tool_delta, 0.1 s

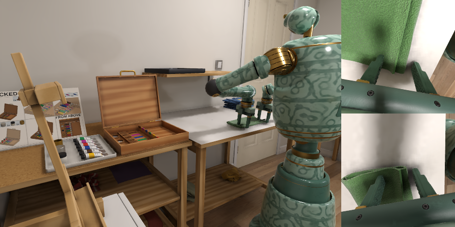R 640 375 1400, -5 100 8, 52 9 -85, 56. L 460 374 1276, -5 100 7, 52 9 -85, 56. Base. Camera 397, 0 23 97, 100 0 0

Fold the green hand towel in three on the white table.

R500502500500500500499 L500503500500500500499 B500500500
